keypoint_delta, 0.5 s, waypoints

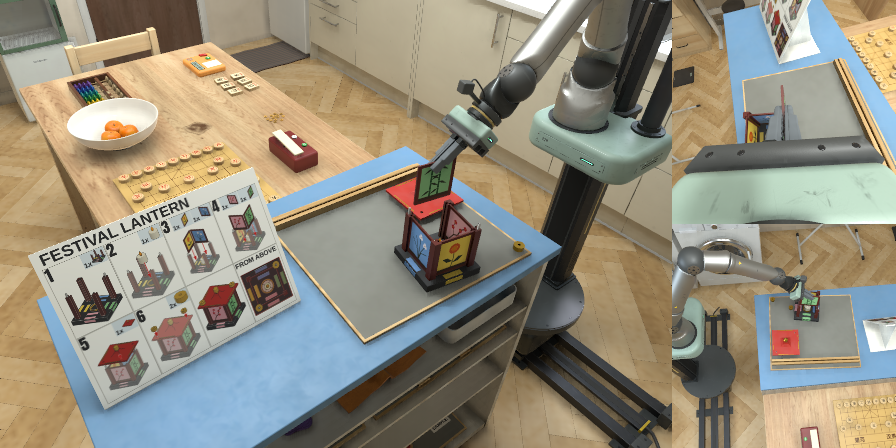R 208 610 908, -67 67 -32, -42 1 91, 2. Base. Camera 858, 0 65 76, 100 -1 0

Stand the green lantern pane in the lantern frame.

R499576500498500504502500496
